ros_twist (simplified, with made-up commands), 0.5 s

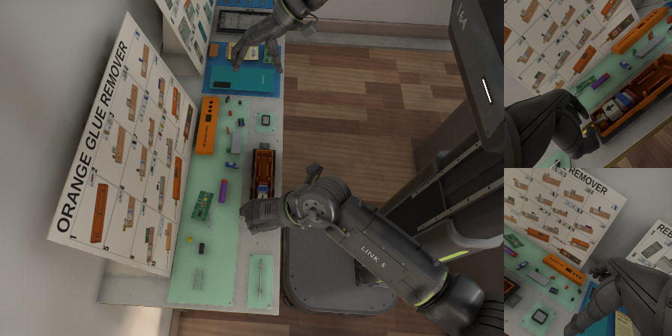R 376 -227 144, 0 21 -98, 100 0 0, 81, tips 13 -10 103, 18 89 104, 3 90 105, -11 90 102, -24 88 86. L 349 82 23, 1 -4 -100, -100 1 -1, 7, tips 14 -25 90, 15 -53 92, 6 -36 61, -9 -34 55, -18 -33 49. Base. Camera 369 298 687, 1 -45 -89, -100 -6 2

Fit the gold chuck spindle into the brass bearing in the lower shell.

right_twist: {linear: {x: 0.000, y: 0.000, z: 0.000}, angular: {x: 0.00, y: 0.00, z: 0.00}}
right_gripper: {position: 0.081}
right_thumb: {thumb_x: 0.000, thumb_y: 0.000, thumb_z: 0.000}
right_index: {index_x: 0.000, index_y: 0.000, index_z: 0.000}
right_middle: {middle_x: 0.000, middle_y: 0.000, middle_z: 0.000}
right_ring: {ring_x: 0.000, ring_y: 0.000, ring_z: 0.000}
right_little: {little_x: 0.000, little_y: 0.000, little_z: 0.000}
left_twist: {linear: {x: 0.001, y: -0.013, z: 0.000}, angular: {x: 0.04, y: 0.00, z: -0.01}}
left_gripper: {position: 0.007}
left_thumb: {thumb_x: 0.000, thumb_y: 0.000, thumb_z: 0.000}
left_index: {index_x: 0.000, index_y: 0.000, index_z: 0.000}
left_middle: {middle_x: 0.000, middle_y: 0.000, middle_z: 0.000}
left_ring: {ring_x: 0.000, ring_y: 0.000, ring_z: 0.000}
left_little: {little_x: 0.000, little_y: 0.001, little_z: 0.003}
cmd_vel: {linear: {x: 0.000, y: 0.000}, angular: {z: 0.000}}
